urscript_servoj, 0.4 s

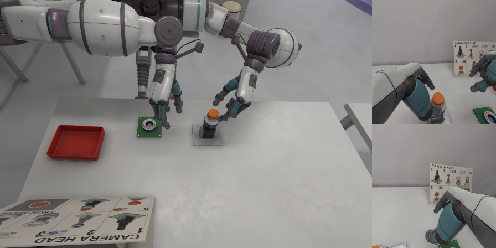R joints 149 24 -93 119 -111 96 -48, 680 85 185, 21 27 -94, 84 -54 3, 34, tips 22 20 153, 22 96 155, 8 54 93. L joints 81 71 -21 129 79 -71 67, 645 251 176, 8 -55 -83, -99 -10 -2, 31, tips 21 -22 153, 22 -93 155, 8 -54 93. Torso joints 275. Camera 1071 64 720, -56 10 -83, 6 100 8
servoj([2.5924, 0.4167, -1.6174, 2.0721, -1.9439, 1.6696, -0.8340]) # right
rq_move(181) # right
set_thumb([0.022, 0.020, 0.153]) # right
set_index([0.022, 0.096, 0.155]) # right
set_middle([0.008, 0.054, 0.093]) # right
servoj([1.4141, 1.2391, -0.3626, 2.2592, 1.3705, -1.2465, 1.1660]) # left
rq_move(189) # left
set_thumb([0.021, -0.022, 0.153]) # left
set_index([0.022, -0.093, 0.155]) # left
set_middle([0.008, -0.054, 0.093]) # left
set_torso([0.275])

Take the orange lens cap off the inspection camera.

servoj([2.5920, 0.4179, -1.6173, 2.0725, -1.9444, 1.6685, -0.8343]) # right
set_middle([0.008, 0.054, 0.094]) # right
servoj([1.3985, 1.2248, -0.3783, 2.2796, 1.3308, -1.2388, 1.1904]) # left
set_thumb([0.021, -0.023, 0.154]) # left
set_middle([0.008, -0.055, 0.093]) # left
